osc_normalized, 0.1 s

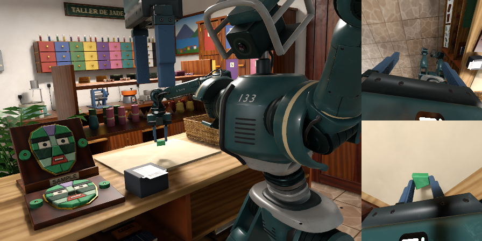R 150 -615 99, -1 0 -100, -96 28 1, 38. L 409 252 423, 0 0 -100, 0 -100 0, 110. Base. Camera 522 657 438, -35 -92 -19, -93 36 -5

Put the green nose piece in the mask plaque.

[0.095, 0.070, 0.005, -0.001, 0.001, 0.122, 0.48, 0.000, 0.000, 0.000, 0.000, 0.000, 0.000, -1.00, 0.000, 0.000, 0.000]
